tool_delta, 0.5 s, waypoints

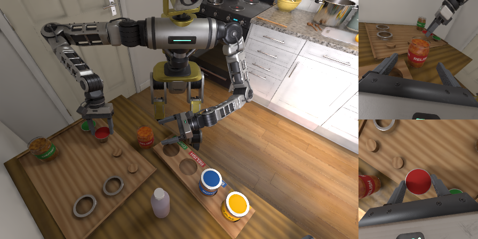R -306 600 436, 3 92 -39, -100 0 -8, 65. L -49 601 443, -95 27 -18, -18 0 98, 101. Base. Camera 674, 3 76 65, 100 -4 0

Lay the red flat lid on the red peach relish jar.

R529397459504499490498 L500500500 B500500500
